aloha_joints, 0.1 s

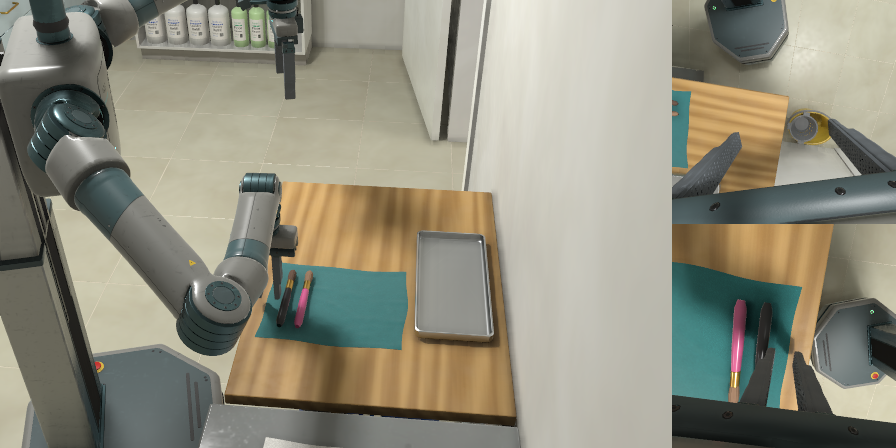R joints 54 57 -74 135 67 -93 4, 408 -264 35, 0 0 -100, -95 32 0, 27. L joints 100 40 -82 115 -77 100 -104, 524 178 300, 0 0 -100, 0 100 0, 128. Torso joints 767. Camera 300 -1479 1128, 16 78 -60, 98 -21 0
[1.742, 0.705, -1.427, 2.010, -1.343, 1.744, -1.807, 1.00, 0.951, 0.996, -1.286, 2.364, 1.161, -1.622, 0.067, 0.21, 0.767]

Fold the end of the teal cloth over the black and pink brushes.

[1.742, 0.705, -1.427, 2.010, -1.343, 1.744, -1.807, 1.00, 0.944, 0.995, -1.290, 2.359, 1.152, -1.616, 0.064, 0.21, 0.767]
